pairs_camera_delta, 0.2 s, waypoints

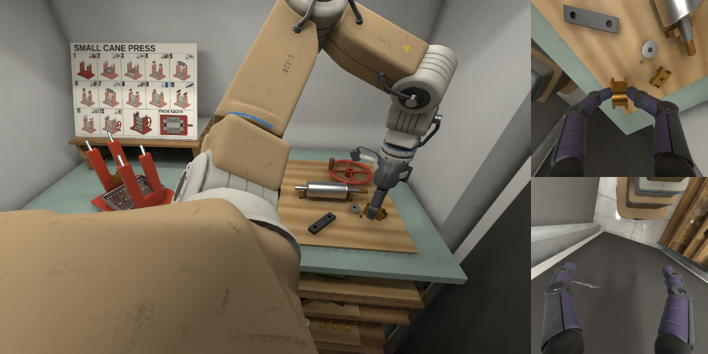R 348 291 -93, 0 81 59, -17 -58 79, 126, tips 0 -74 146, 0 74 147. L 257 77 548, 0 80 60, 60 -48 64, 17, tips 0 17 145, 0 -16 146. Base. Head 80 36. Camera 479, 0 -81 -59

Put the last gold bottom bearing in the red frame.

R: position x=+1 y=-1 z=+1 rotation rx=+0.1 ry=+0.0 rz=+0.0 | L: position x=+1 y=+0 z=+1 grip=-15 thumb thumb_x=+0 thumb_y=-14 thumb_z=-7 index index_x=+0 index_y=+22 index_z=-10 | base forward=-5 left=-6 turn_left=+1.2
